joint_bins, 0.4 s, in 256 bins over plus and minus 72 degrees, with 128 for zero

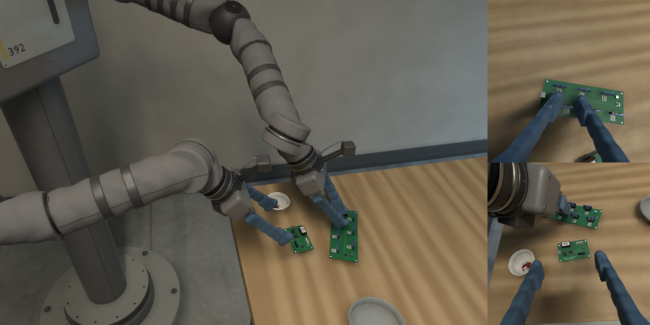R joints 50 17 -61 83 -154 65 -7, 658 47 832, 47 48 -74, 70 -71 -1, 84. L joints 75 17 -101 58 -148 67 59, 764 167 793, 53 17 -83, 30 -95 0, 20. Camera 875 -463 1435, -39 67 -63, 86 50 0

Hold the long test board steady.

128 128 128 128 128 128 128 172 133 124 118 129 131 134 142 0
